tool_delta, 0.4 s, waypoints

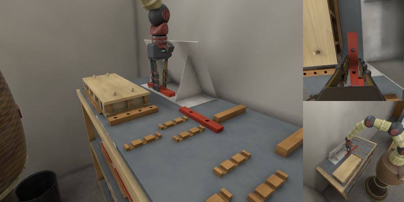R 32 219 702, 0 100 0, 88 0 47, 29. Base. Camera 321, -1 38 92, 100 3 0

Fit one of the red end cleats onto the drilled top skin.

R506473456501500529471 B500500500
